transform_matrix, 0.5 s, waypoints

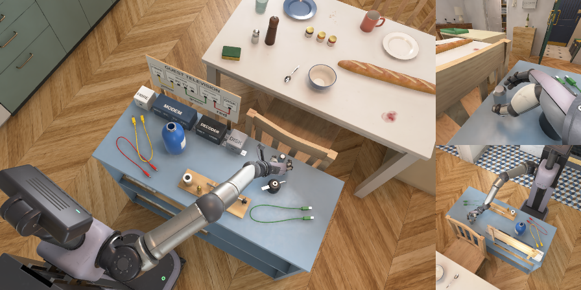R 700 -429 59, 73 7 -68, 9 -100 0, 46, tips 13 10 105, 20 69 106, 6 69 105, -8 34 55. Base. Camera 94 -430 1352, 38 19 -91, 47 -88 1
matrix: 0.681 0.093 0.726 0.700 0.065 -0.996 0.066 -0.429 0.729 0.002 -0.684 0.059; gripper: 0.046; thumb: 0.013 0.010 0.105; index: 0.020 0.069 0.106; middle: 0.006 0.069 0.105; ring: -0.008 0.034 0.055
base: 0.000 0.000 0.000

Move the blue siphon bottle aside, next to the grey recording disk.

matrix: 0.681 0.092 0.726 0.668 0.064 -0.996 0.067 -0.431 0.729 0.001 -0.684 0.106; middle: 0.006 0.068 0.105
